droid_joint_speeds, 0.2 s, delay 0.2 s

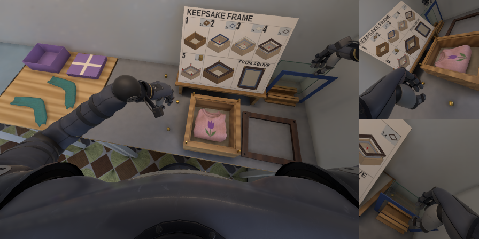R joints 17 57 6 86 53 -74 3, 537 -558 1020, -1 0 -100, 98 -17 -1, 26, tips 15 26 124, 21 67 125, 4 67 125, -13 68 121, -28 70 109. L joints 28 35 -50 128 35 -78 20, 407 57 953, 0 0 -100, -71 71 0, 12, tips 15 -33 125, 21 -60 126, 4 -60 125, -13 -61 121, -27 -63 109. Torso joints 781. Base. Head 0 66. Camera 110 0 1469, 41 0 -91, 0 -100 0

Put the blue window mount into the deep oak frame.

[-0.06, -0.05, -0.01, -0.04, -0.04, 0.09, -0.03, 0.78, 0.000, 0.000, 0.000, 0.000, -0.005, -0.001, 0.000, -0.005, 0.000, 0.000, 0.000, 0.000, 0.000, 0.000, 0.000, 0.00, 0.00, 0.00, 0.00, 0.00, 0.00, 0.00, 0.88, 0.000, 0.000, 0.000, 0.000, 0.000, 0.000, 0.000, 0.000, 0.000, 0.000, 0.000, 0.000, 0.000, 0.000, 0.000, 0.000, 0.000, 0.000, 0.00, 0.00, 0.00]
